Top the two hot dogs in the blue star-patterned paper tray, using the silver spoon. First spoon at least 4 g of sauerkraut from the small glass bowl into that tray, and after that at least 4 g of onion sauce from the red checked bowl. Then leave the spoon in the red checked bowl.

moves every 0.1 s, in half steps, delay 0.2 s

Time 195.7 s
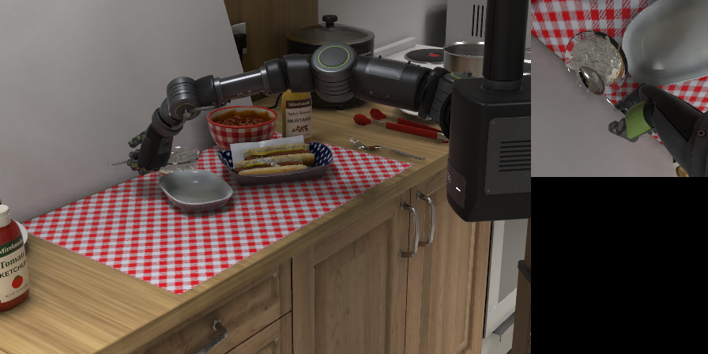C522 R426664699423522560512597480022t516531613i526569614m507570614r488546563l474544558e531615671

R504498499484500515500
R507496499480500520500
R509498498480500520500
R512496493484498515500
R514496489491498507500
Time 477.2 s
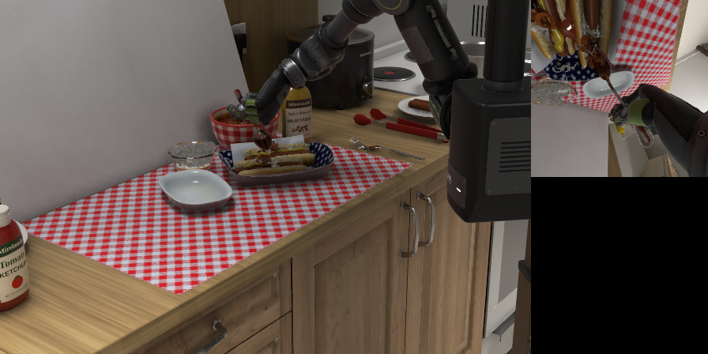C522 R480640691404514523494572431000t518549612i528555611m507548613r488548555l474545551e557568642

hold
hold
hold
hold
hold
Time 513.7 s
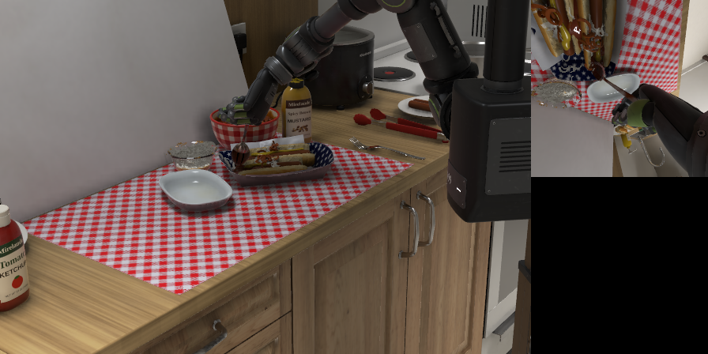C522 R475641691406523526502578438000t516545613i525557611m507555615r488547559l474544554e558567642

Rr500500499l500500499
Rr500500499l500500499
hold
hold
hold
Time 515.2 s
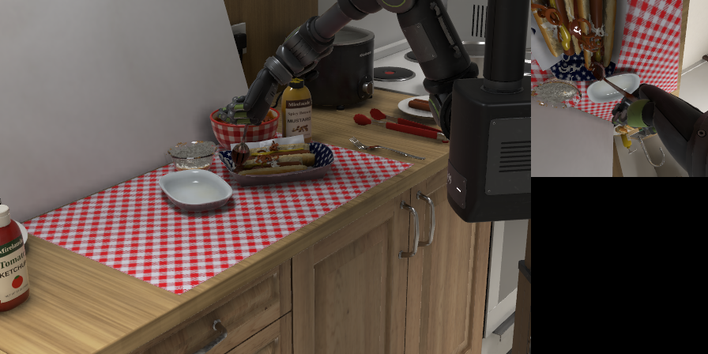C522 R475641691406523526502578438000t516546613i525557611m507555615r488547559l474544554e558567642

hold
hold
hold
hold
hold
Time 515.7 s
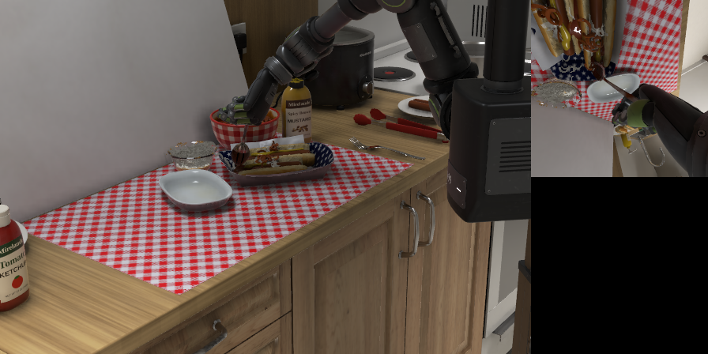C522 R475641691406523526502578438000t516546613i525557611m507555615r488547559l474544554e558567642

hold
hold
hold
hold
hold
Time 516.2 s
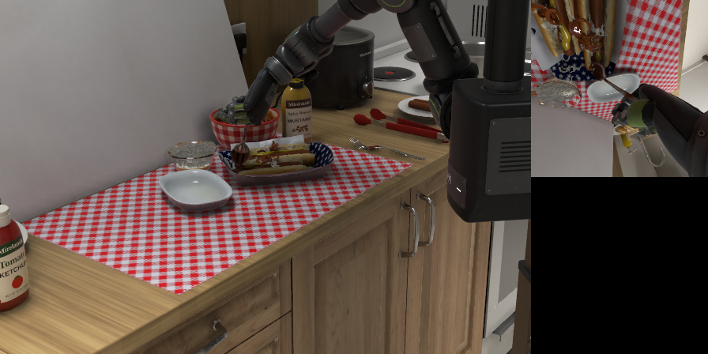C522 R475641691406523526502578438000t516546613i525557611m507555615r488547559l474544554e558567642

hold
hold
R499498498500502500500
R486500498506510501500e484508477
R472502496510518500500e470516455
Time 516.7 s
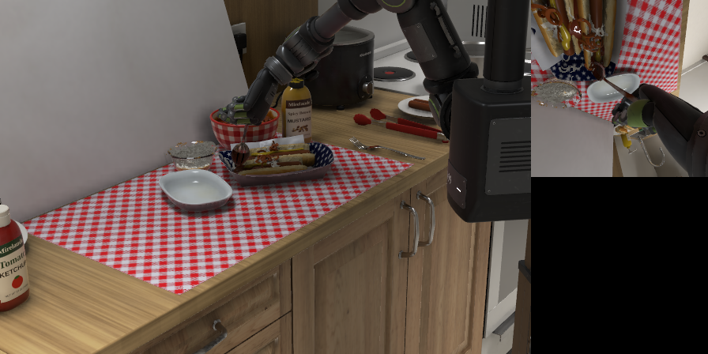C522 R475641691406523526502578438000t516546613i525557611m507555615r488547559l474544554e558567642

R464506495509518495500e464522460
R462506499504510492500e468520484
R466504506493498491500e469520516
R471502512483490491500
R479500516475488491500
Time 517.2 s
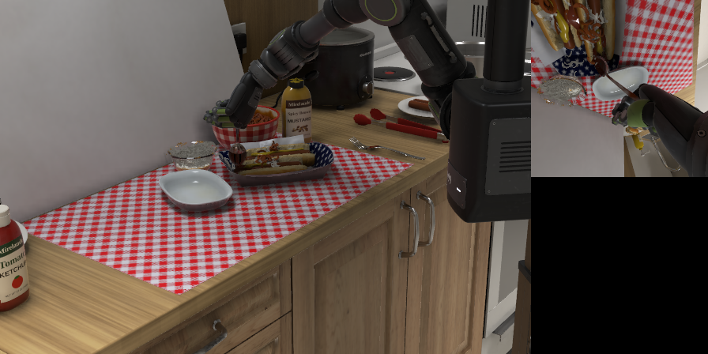C522 R467642691410525537499581442000t516546613i525557611m507555615r488547559l474544554e551571635

R485500517475492494500
R492498516474496495500
R495498516473500498500
R500498520472504499500
R503498520470506500500
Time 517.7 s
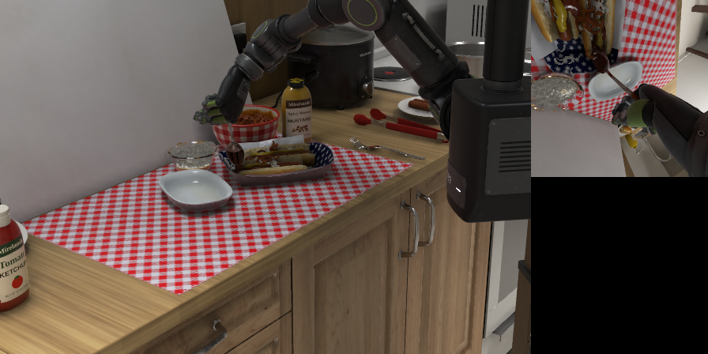C522 R463643695410538524508566426000t516546613i525557611m507555615r488547559l474544554e546576647

R505498519471508502500
R506498518474510502500
R508498517474512502500
R509498515474512502500
R512496516474512505500
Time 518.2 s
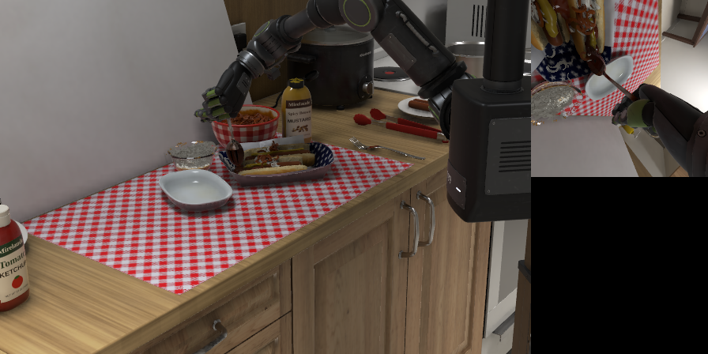C522 R463643700412543520502546411000t516546613i525557611m507555615r488547559l474544554e545579658

R512496516476510506500e507506525
R509498508485506504500
hold
hold
R500498497500500500500m499498499
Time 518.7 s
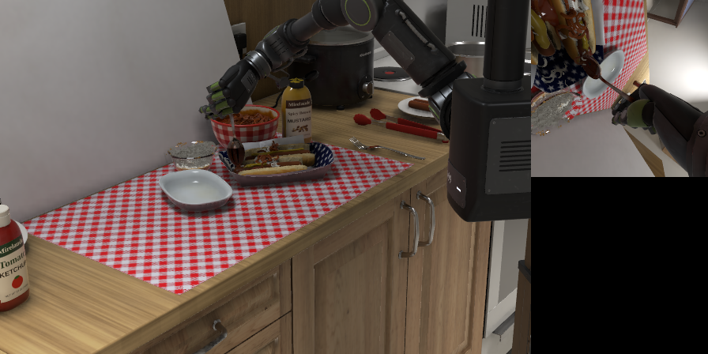C522 R466643704412543519494529404000t516546613i525557611m507555615r488547559l474544554e547580664

hold
hold
Rm500497499
hold
hold
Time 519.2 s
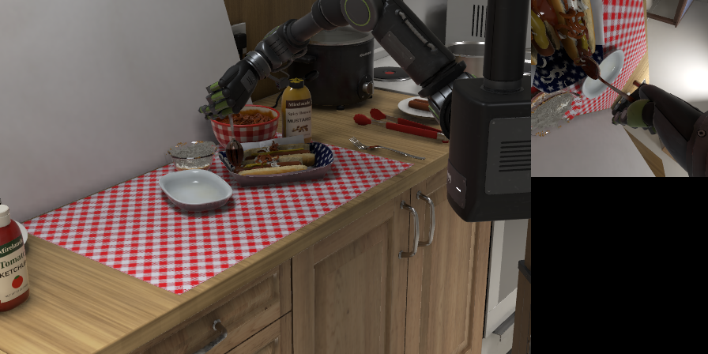C522 R465643704412544519494528404000t516546613i525557611m506555615r488547559l474544554e547580664

hold
hold
hold
hold
hold
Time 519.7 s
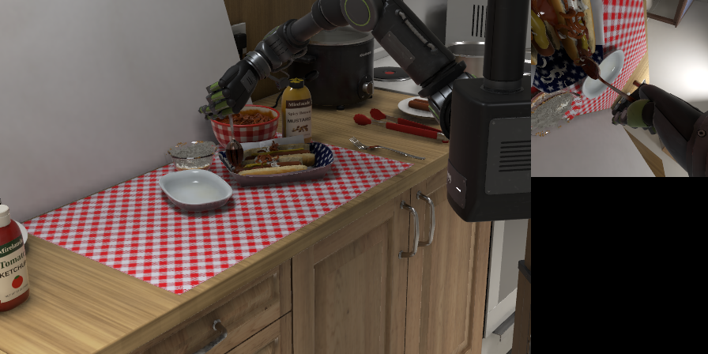C522 R465643704412544519494528404000t516546613i525557611m506554615r488547559l474544554e547580664

hold
hold
hold
hold
hold
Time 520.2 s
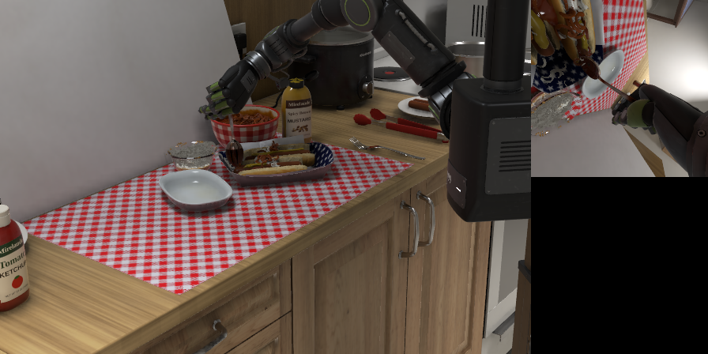C522 R465643704412544519494528404000t516546613i525557611m506554615r488547559l474544554e547580664

hold
hold
hold
hold
hold
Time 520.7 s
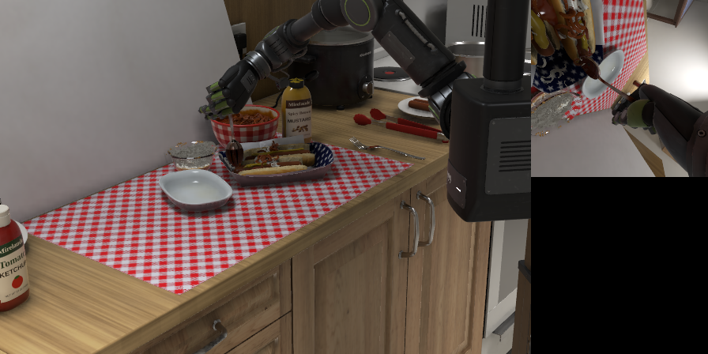C522 R465643704412544519494528404000t516546613i525557611m506554615r488547559l474544554e547580664

hold
hold
hold
hold
hold
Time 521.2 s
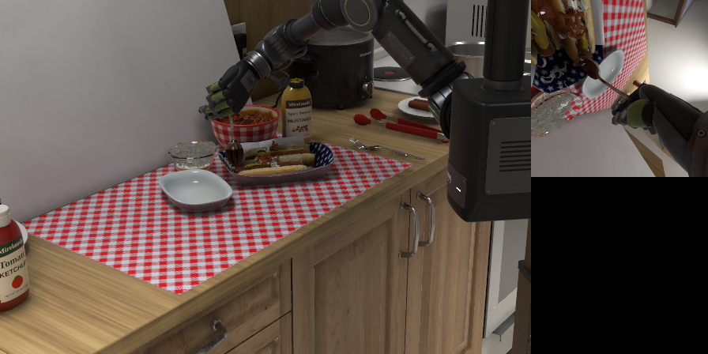C522 R465643704412544519494528404000t516546613i525557611m506554615r488547559l474544554e547580664

hold
hold
hold
hold
hold
